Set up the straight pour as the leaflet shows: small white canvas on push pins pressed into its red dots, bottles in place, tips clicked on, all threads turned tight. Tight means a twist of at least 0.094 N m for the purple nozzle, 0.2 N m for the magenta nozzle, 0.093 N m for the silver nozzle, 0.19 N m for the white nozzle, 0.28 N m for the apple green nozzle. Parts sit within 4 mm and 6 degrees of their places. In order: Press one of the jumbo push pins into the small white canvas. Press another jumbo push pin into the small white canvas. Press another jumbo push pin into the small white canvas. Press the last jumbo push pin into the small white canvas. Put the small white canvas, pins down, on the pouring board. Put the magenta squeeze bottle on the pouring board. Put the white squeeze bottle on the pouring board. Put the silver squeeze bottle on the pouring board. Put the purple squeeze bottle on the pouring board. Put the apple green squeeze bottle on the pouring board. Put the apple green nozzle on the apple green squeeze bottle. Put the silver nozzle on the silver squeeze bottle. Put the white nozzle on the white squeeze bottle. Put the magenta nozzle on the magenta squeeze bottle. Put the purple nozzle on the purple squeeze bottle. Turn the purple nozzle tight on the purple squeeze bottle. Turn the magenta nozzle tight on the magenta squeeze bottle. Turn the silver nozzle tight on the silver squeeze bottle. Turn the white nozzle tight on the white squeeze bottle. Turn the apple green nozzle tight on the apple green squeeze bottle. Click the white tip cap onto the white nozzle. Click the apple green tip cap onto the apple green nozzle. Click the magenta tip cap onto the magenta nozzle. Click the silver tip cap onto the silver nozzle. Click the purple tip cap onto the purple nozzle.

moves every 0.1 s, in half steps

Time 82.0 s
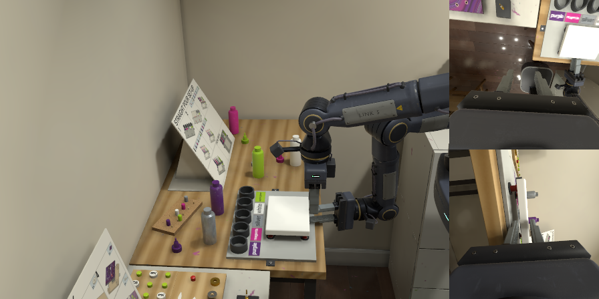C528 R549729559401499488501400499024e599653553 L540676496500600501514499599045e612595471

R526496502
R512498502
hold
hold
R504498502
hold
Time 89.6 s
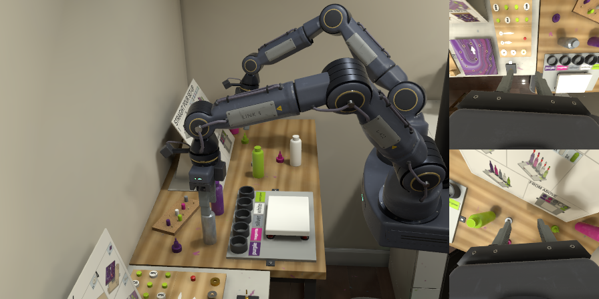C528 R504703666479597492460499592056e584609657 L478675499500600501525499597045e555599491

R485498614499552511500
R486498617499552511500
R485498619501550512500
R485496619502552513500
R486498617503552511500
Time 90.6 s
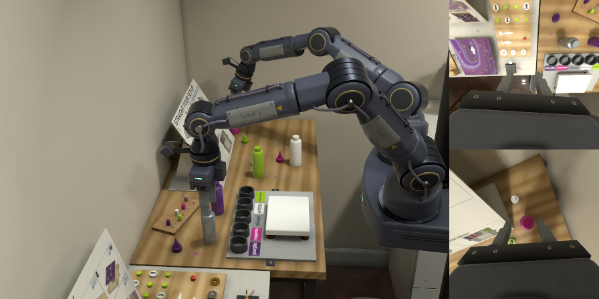C528 R496705723465592517544500590056e577629667 L478676499500600501525500597045e555599491

R499516511
R502508501
hold
hold
hold
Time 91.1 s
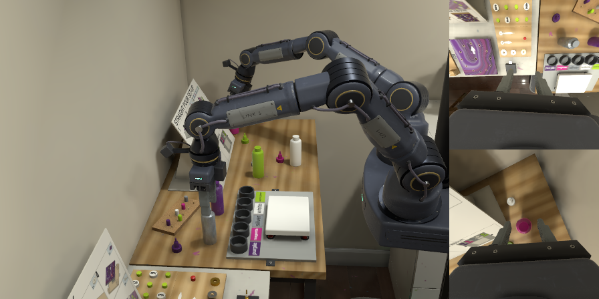C528 R496708724464592519546500589056e576631667 L478676499500600501525500597045e555599491

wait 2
R503498499500502500500
L501498498
R502498496
hold
L503500499
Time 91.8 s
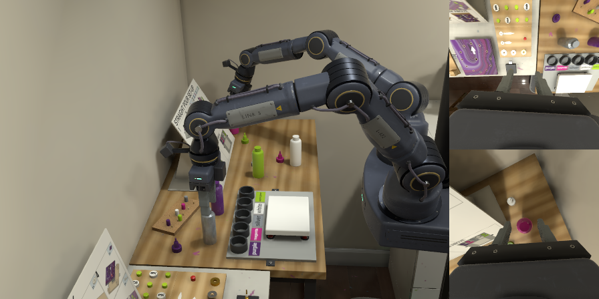C528 R496708724465592519547500588056e576631667 L478675499500600501525500597045e555599491

hold
R503504499
R503514499
R503528499499498502500
R503542499
R503546499
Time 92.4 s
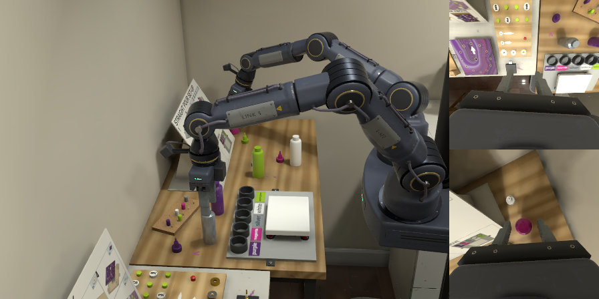C528 R496713724464591518546500589056e576634668 L478676499500600501525499597045e555599491

R502542496
R503530499502500501500
R503520499
R503510499
hold
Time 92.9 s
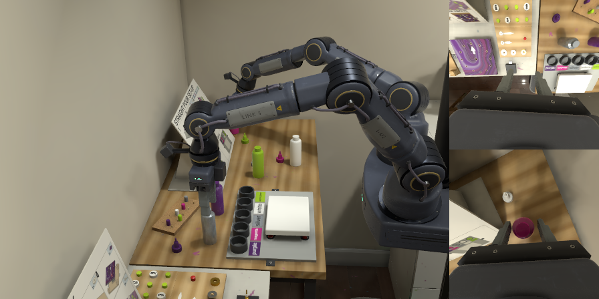C528 R496721724464591519546500589056e575638669 L478676499500600501525500597045e555599491

hold
R503498499500500500460
R503498499500500500460
R501498498500500500460
R501498498500500500460
R501498498500500500460
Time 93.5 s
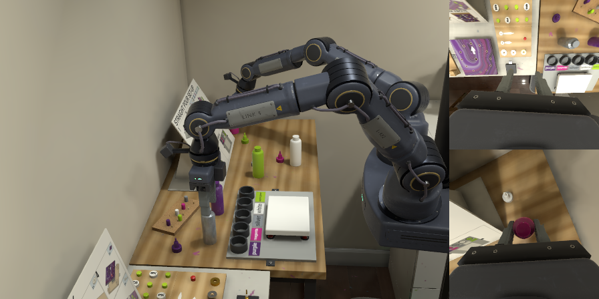C528 R496721724464591519546500589040e575638669 L478676499500600501525500597045e555599491

hold
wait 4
R503490499
R503480499
R503456499
R502436496
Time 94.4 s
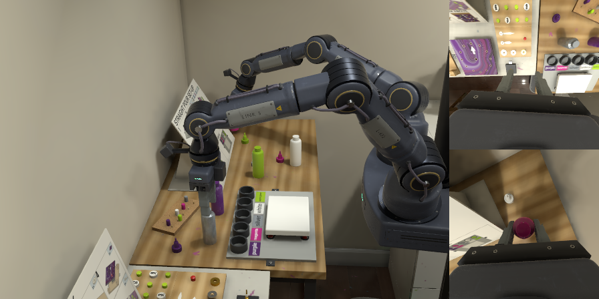C528 R496718724464591519546500589040e575635668 L478676499500600501525500597045e555599491

R502418492
R503416481
R502430458
R503452431
R501474403
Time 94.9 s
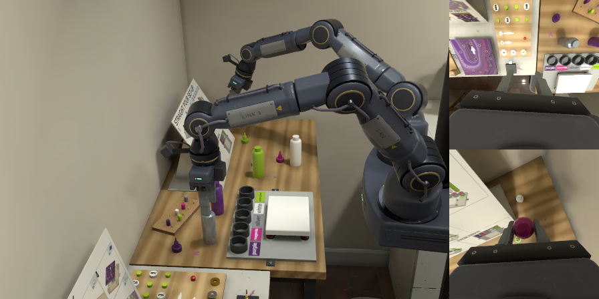C528 R496700716464591519546500589040e579621663 L478676499500600501525500597045e555599491

R500490389
R501496383
R501498378
R501498378
R502498381
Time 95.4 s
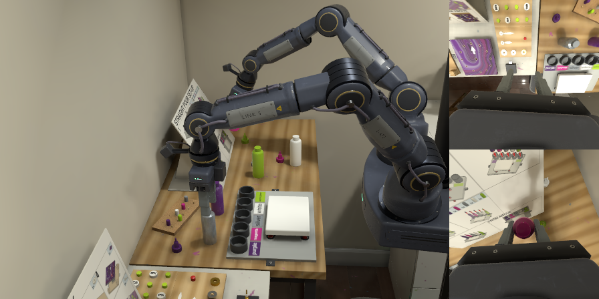C528 R496699686464591519546500589040e580606648 L478676499500600501525500597045e555599491

R503498384
R501498383
R501498383
R502498381
R502498381
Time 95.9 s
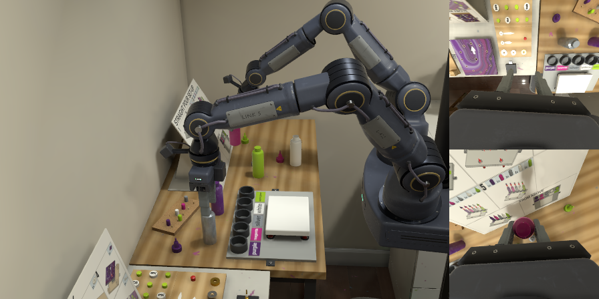C528 R496699653464591519547500589040e579599630 L478676499500600501525499597045e555599491

R502498381
R501498383
R501500383
R503500384
R503500384
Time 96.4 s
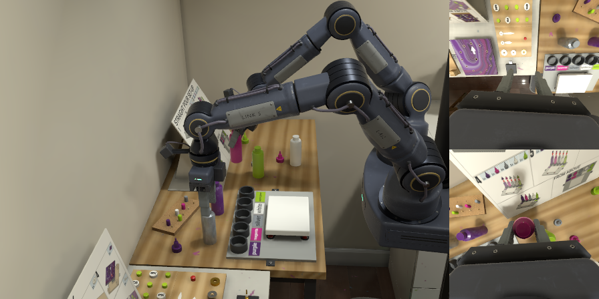C528 R496699623464591519547500589040e578596610 L478676499500600501525499597045e555599491

R502500386
R501502387
R501506383
R502508386
R501510383
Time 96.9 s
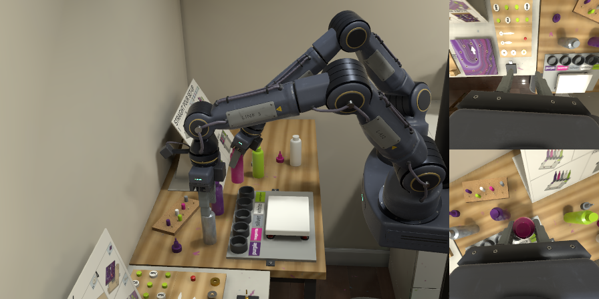C528 R496701593464591519547500588040e579599591 L478676499500600501525499597045e555599491

R502510386
R503510384
R503508388
R501510387
R502512390
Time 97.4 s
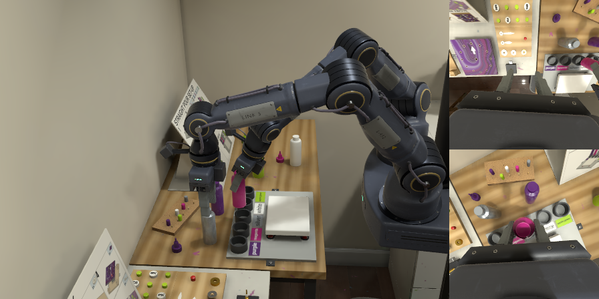C528 R496704563464591519547500588040e580607574 L478676499500600501525499597045e555599491

R503516409
R503520431
R502520462
R502516483
hold
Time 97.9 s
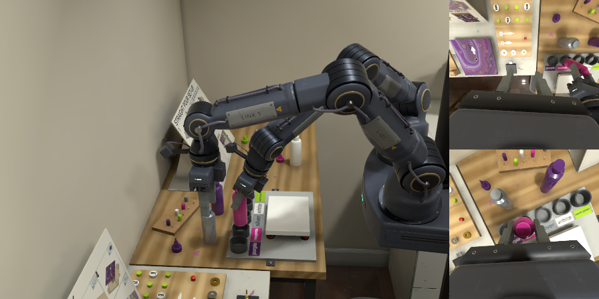C528 R496709550464591519546500589040e580615565 L478676499500600501525499597045e555599491

hold
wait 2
R502498501
R502502501
R502508501
R503522504
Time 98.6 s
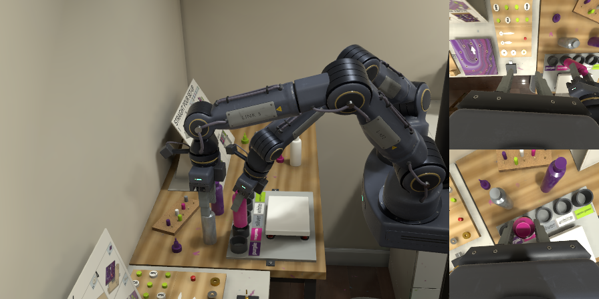C528 R496710550464591519546500589040e579615565 L478676499500600501525499597045e555599491

R503536504
R503542504
R502534501
R502522501500500500512
hold
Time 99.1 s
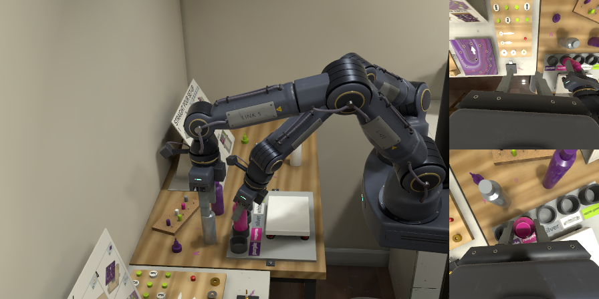C528 R496719550464591519546500589040e577620563 L478676499500600501525499597045e555599491

hold
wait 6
R504498502
R503498504
R503498504
hold
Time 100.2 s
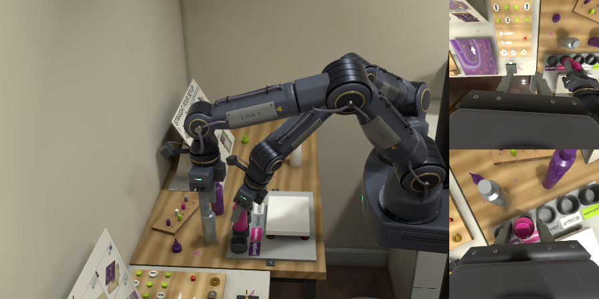C528 R496719551464591519546500589052e577620563 L478676499500600501525499597045e555599491

hold
hold
R504490502
R504478502
R502456501
R501438503 L504496502
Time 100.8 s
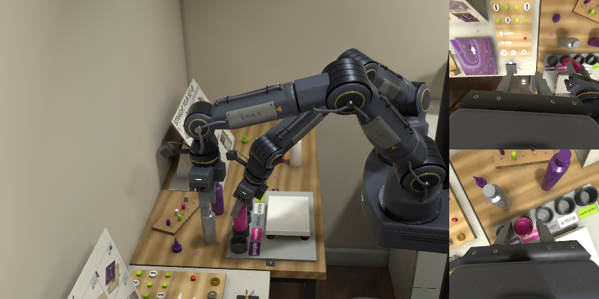C528 R496715551464591519546500589052e578618564 L478676499500600501525499597045e555599491

R504420509 L504490502
R507414522 L505484507
R512422542 L515482524
R517434566 L524484544500500500511
R522446586 L537494572
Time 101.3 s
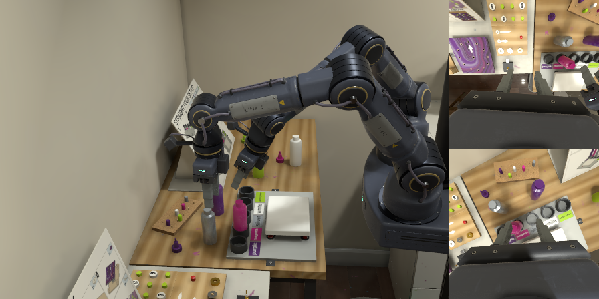C528 R498694561464591519546500589052e584605572 L481673505500600501525499597045e557597493

R524456599 L546508592500502500500
R525460606 L554518603
R525460606 L554520603
R526458604 L553522605
R526458604 L555522606500502500500
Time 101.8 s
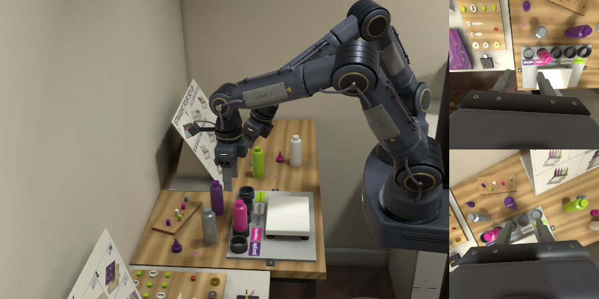C528 R504684587464591519546500589052e591592588 L494678531500600501526500597056e561592499

R525460606 L556522607
R525460606 L555520606
R525460606 L555520606
R527458607 L556522609500502500500
R526458604 L554522608e485508546
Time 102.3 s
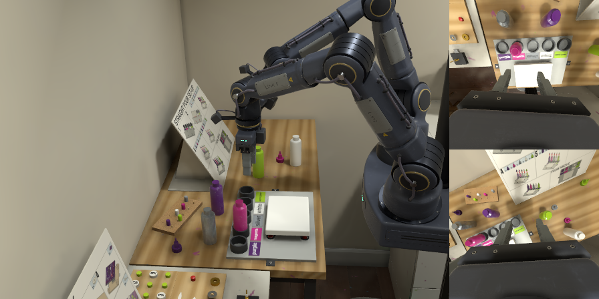C528 R510674614464591519546500589052e599584606 L507684558500600500527500596056e560591509

R526458604 L553522605
R526460604 L554522603
R526460604 L555522606500502500500
R524458603 L555520606
R523458605 L555522606
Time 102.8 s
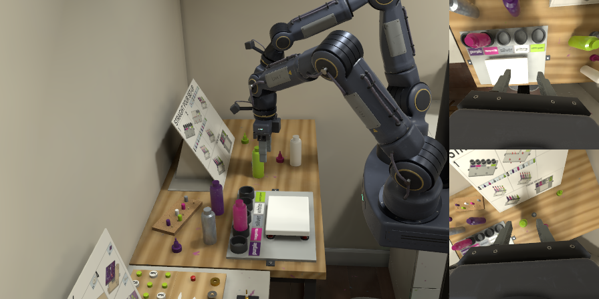C528 R515663642464591519546500589052e609581622 L520690586500600500528500596056e557594525

R524460603 L553522605
R525460602 L552522602502502501500
R525458602 L554522603
R524458601 L552520602
R524460601 L554522603500502500500
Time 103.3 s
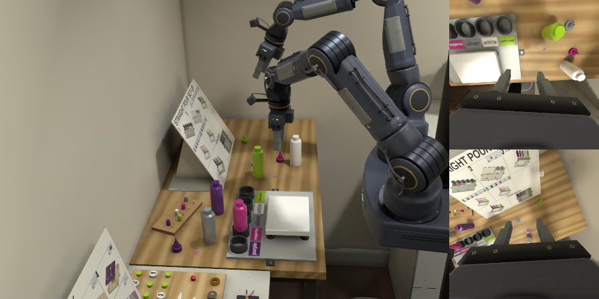C528 R521653668464591519546500589052e615581632 L533696613499600500529500596056e558600545

R525460602 L552522602
R526458604 L554522603
R525458602 L552522602
R524460601 L553522601502502501500
R523460598 L550524597
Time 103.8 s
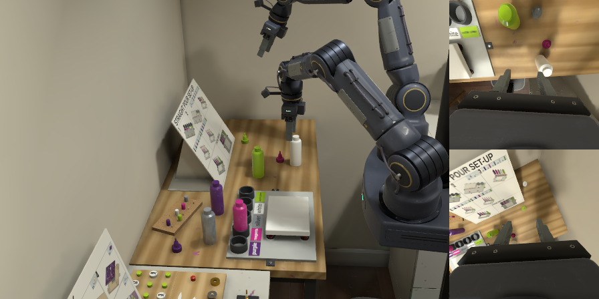C528 R527644693464591519546500589052e613584639 L545701637500600499530501595056e563612567

R522462591 L541526581
R521466579 L533528561
R514476555 L518524534
R509486530 L509516514
R505490512 L502508501
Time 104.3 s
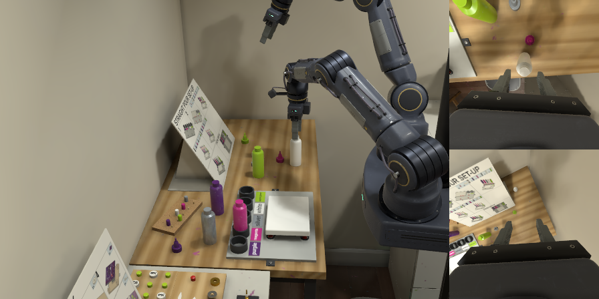C528 R531637711464591519546500589052e608587645 L552708651499600500530501595056e568623579

hold
hold
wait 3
R501498494
L500498496
R501498494
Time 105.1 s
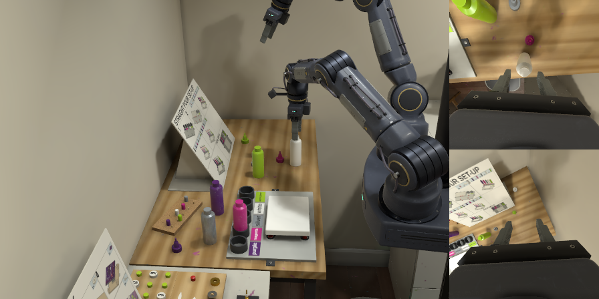C528 R531637711464591519546500589052e608588645 L552708651499600500530500595056e568623579

hold
hold
L501508498
L501520498501502498500
L501538498e486526506
L501548498
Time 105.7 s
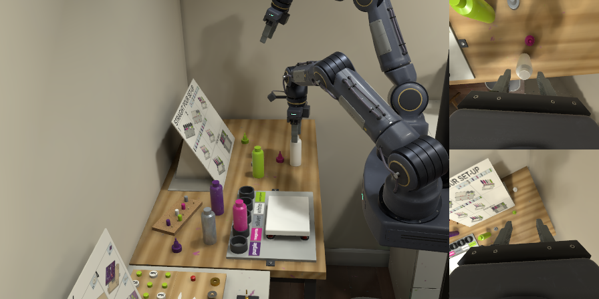C528 R531637711464591519546500589052e608587645 L552712651500600500531500595056e567625579

L501548498
L501536498
L501524498
L501514498
L501506498
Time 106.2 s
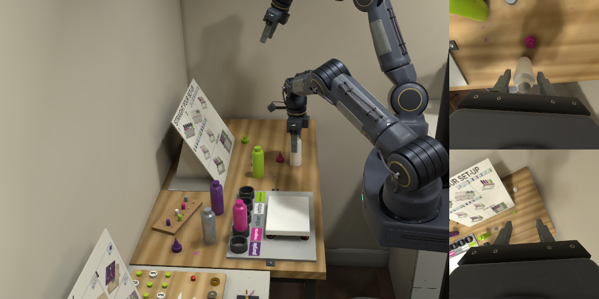C528 R531637711464591519546500589052e608587645 L551721651500600500531500595056e566630581

hold
hold
L501498498500500500460
L501498498500500500460
L502500496500500500460
L502498496
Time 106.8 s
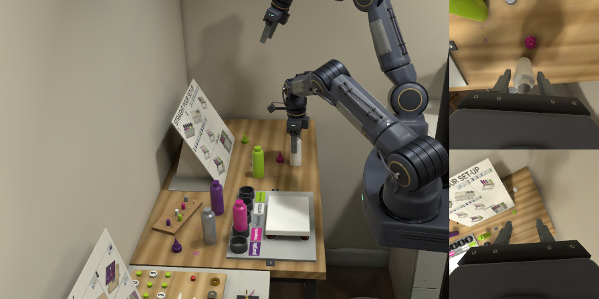C528 R531637711464591519546500589052e608587645 L551722651500600500531500595056e566630581

hold
L501498498500500500460
L501498498500500500490
L501498498500500500490
L502498496502500501490
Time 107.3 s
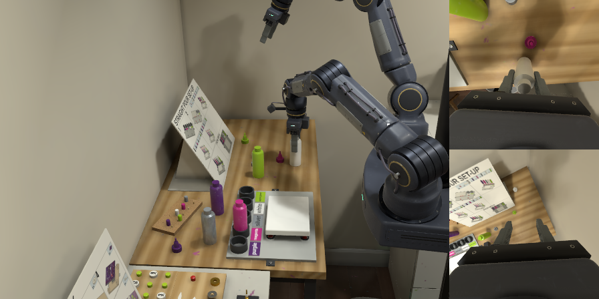C528 R531637711464591519546500589052e608587645 L551722651500600500531500595040e566631581

hold
hold
L501498498
hold
hold
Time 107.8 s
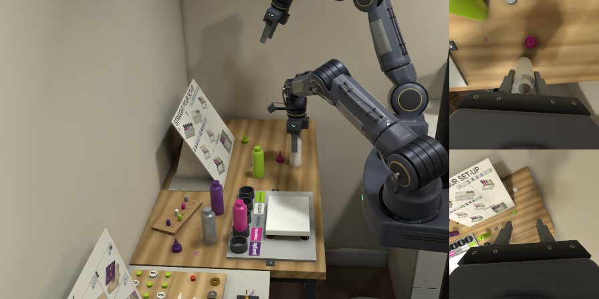C528 R531637711464591519546500589052e608587645 L551722651500600500531500595040e566630581

L501490498
L500482496
L495472488
L487468477
L471468457
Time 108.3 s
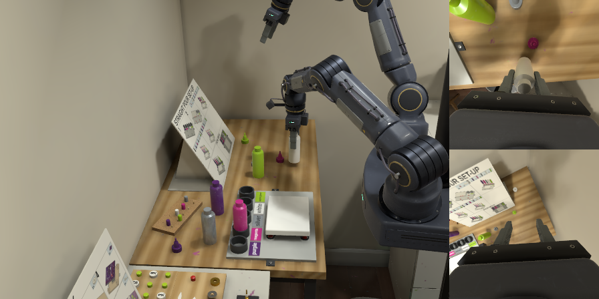C528 R531637711464591519546500589052e608587645 L549716649500600501531499595040e565626579

L457474436
L445480421
L439482411
L437484410498500499500
L437484410
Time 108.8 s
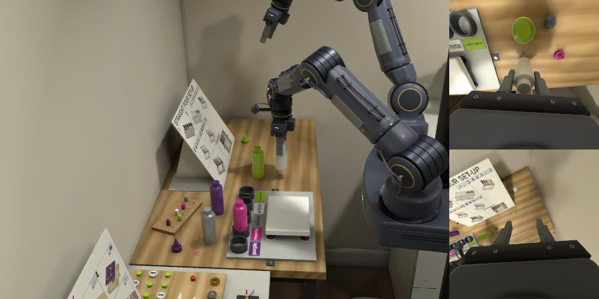C528 R530637711464591519546500589052e608587645 L536712630500600501531499595040e557615564

L438486408
L438486408
L438486408e467482430
L437484410
L435484409
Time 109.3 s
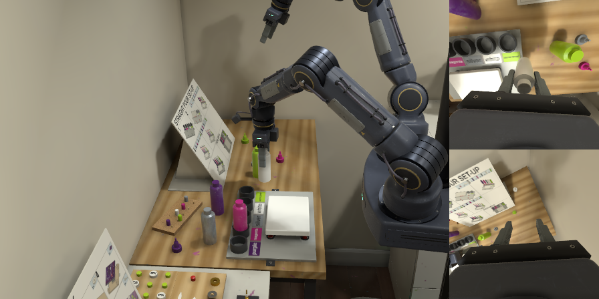C528 R531637711464591519546500589052e608587645 L520709607500600500531500595040e549609547

L437486410
L439488411
L442490417
L452496432
L464506449
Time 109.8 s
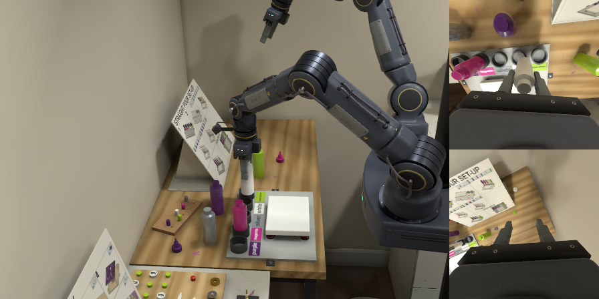C528 R530637711464591519546500589052e608587645 L504707585500600500531500595040e545607532

L481510472
L492512485
hold
hold
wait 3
L503506499
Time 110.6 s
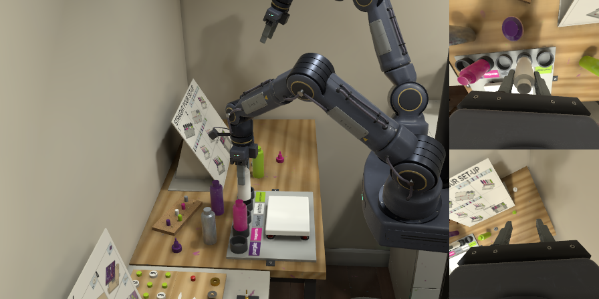C528 R531637711464591519546500589052e608587645 L502709582500600500531500595040e543608531

L503516499
L501532498
L501542498
L501540498
L501528498502500501512
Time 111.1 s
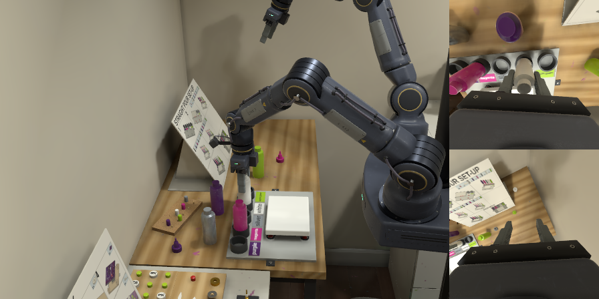C528 R530637711464591519546500589052e608587645 L502717583500600500531500595040e541612533

L501514498
L501504498
L501500498500500500500
hold
hold
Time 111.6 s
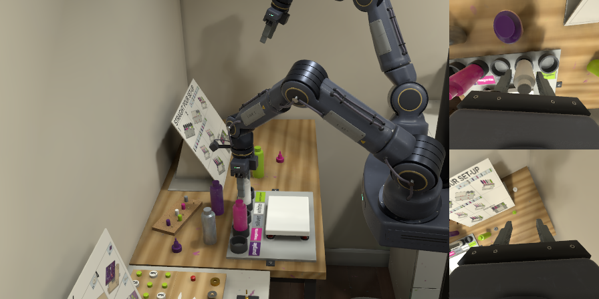C528 R531637711464591519546500589052e608587645 L502719583500600500531500595052e540613533

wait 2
L503492499
L503482499
L501460498
L500440496500502500504
L498426492
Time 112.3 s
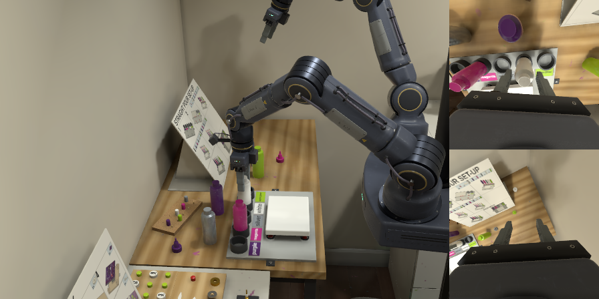C528 R531637711464591519546500589052e608587645 L502712583500600500532500595052e542610531

L492424485500504500500
L478436468500506500500
L464456452500508500500
L450476433500508500500
L440490421500510500500
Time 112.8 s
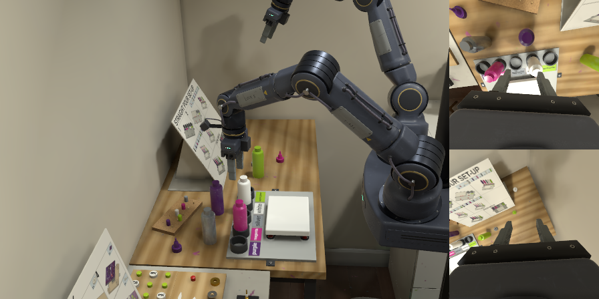C528 R531637711464591519546500589052e608587645 L495698574500600500537500593056e545605523

L438502413500510500500
L438510413500510500500e474526455
L440518416500508500500
L443526424500508500500
L456532438500506500500
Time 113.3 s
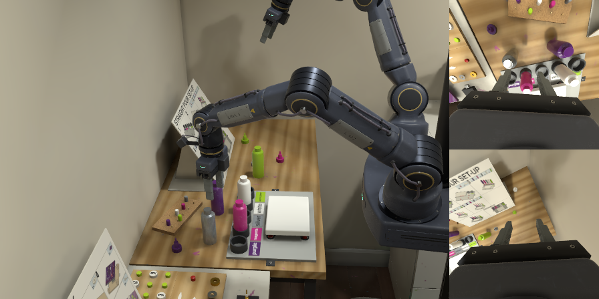C528 R530637711464591519546500589052e608587645 L479702552501600501544499590056e539611513

L468534454499506502500
L485526474
L492516489
L499508497
hold
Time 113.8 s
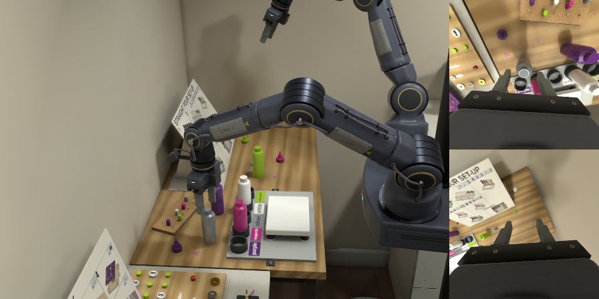C528 R531637711464591519546500589052e608587645 L474708546500600500547500588056e536616511

hold
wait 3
L504498502
hold
hold
hold
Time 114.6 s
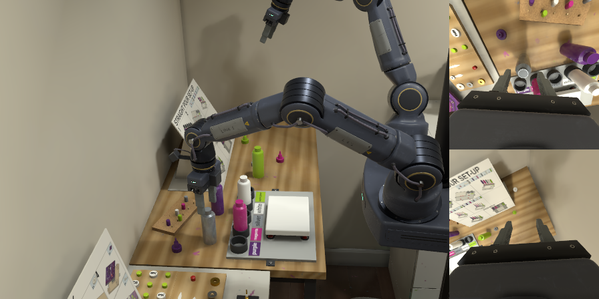C528 R530637711464591519546500589052e608587645 L474708546500600500547500589056e536616511

L501510498
L502522496
L502538496
L502546496
L502546496
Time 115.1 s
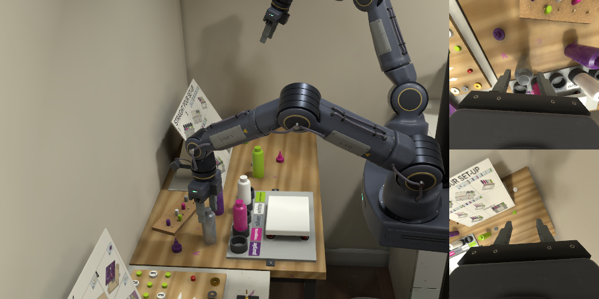C528 R530637711464591519546500589052e608587645 L474716546500600500547500588056e534619512

L502536496
L503526499
L503516499
L501506498
hold
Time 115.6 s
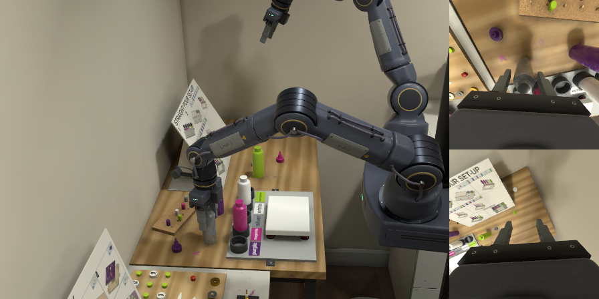C528 R530637711464591519546500589052e608587645 L474721546500600500547500589056e532622512

hold
L503500499500500500460
L503500499500500500460
L503500499500500500460
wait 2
L501498498502500501460
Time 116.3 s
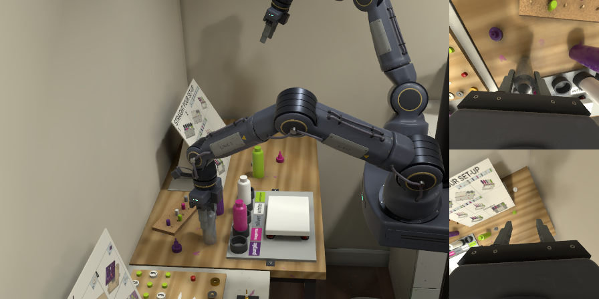C528 R530637711464591519546500589052e608587645 L474722546500600500547500589040e532622512

L501498498502500501490
L501498498500500500490
L503498499500500500490
hold
hold
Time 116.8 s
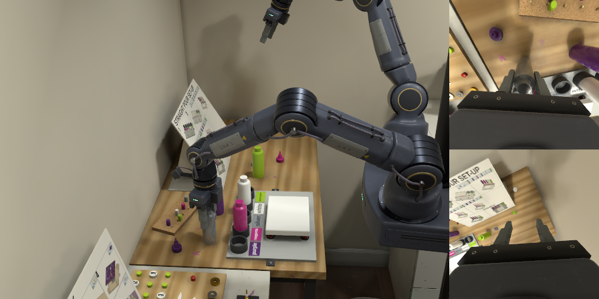C528 R530637711464591519546500589052e608587645 L474722546500600500547500589040e532622512

hold
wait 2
L501490498
L502482501
L504470514500502500500
L510462528500504500500
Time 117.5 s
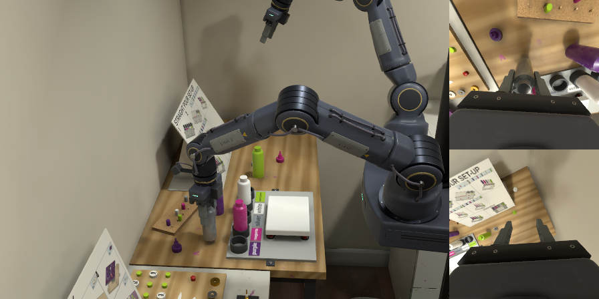C528 R530637711464591519546500589052e608587645 L474718547500600501547500588040e533620512

L517460554500508500500
L524464574500510500500
L541470576500512500500
L557470564500512500500
L578470541500514500500
